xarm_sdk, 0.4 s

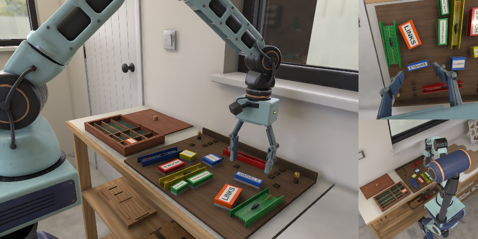R 533 -222 80, -1 0 -100, -17 98 0, 91. Base. Camera -46 -588 433, 61 72 -34, 76 -65 1
arm.set_servo_cartesian([532.6, -221.5, 80.0, -179.8, -0.5, -170.0])
arm.set_gripper_position(561)
base.move(0.0, 0.0, 0.0)

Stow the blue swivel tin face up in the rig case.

arm.set_servo_cartesian([533.6, -221.9, 78.5, -179.5, -0.3, -169.9])
base.move(0.1, 0.0, 0.0)
